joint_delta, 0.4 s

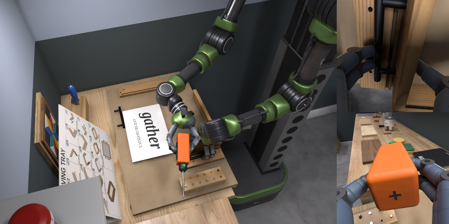R joints -31 28 58 78 -80 1, 555 294 1101, 31 93 -20, 95 -30 9, 33, tips 0 -24 143, 12 27 146, -12 26 146. L joints 8 -6 98 39 -96 86, 424 201 900, 1 1 -100, 3 -100 -1, 45, tips 0 29 144, 12 -32 146, -12 -33 146. Torso joints 784. Base. Camera 734 798 1951, -16 -62 -77, -96 28 -3

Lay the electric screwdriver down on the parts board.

R481500456536553486485t500532485i500464483m500474491 L503501488506502492485t500473490i500526493m500526494 B500500500
